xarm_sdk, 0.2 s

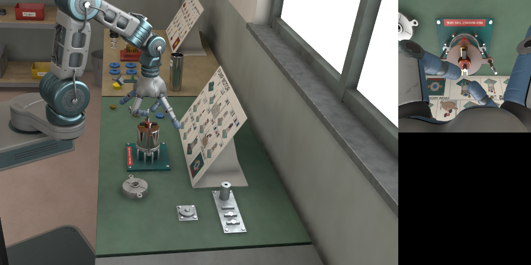R 398 -149 168, 0 0 -100, 95 30 0, 22, tips 0 -20 127, 124 0 138, 0 21 127, -124 0 139. Base. Camera -338 -1310 919, 55 66 -50, 80 -60 8
arm.set_servo_cartesian([398.3, -149.2, 168.4, -180.0, -0.1, 107.4])
arm.set_gripper_position(114)
arm.move_thumb(0.0, -20.0, 127.0)
arm.move_index(123.7, 0.0, 138.4)
arm.move_middle(0.0, 20.6, 127.4)
arm.move_ring(-123.6, 0.0, 138.6)
base.move(0.0, 0.0, 0.0)

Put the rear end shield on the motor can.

arm.set_servo_cartesian([398.3, -149.2, 186.3, -180.0, -0.1, 107.4])
arm.set_gripper_position(115)
arm.move_thumb(0.0, -20.1, 126.9)
arm.move_index(123.2, 0.0, 138.8)
arm.move_middle(0.0, 20.1, 127.3)
arm.move_ring(-123.8, 0.0, 138.9)
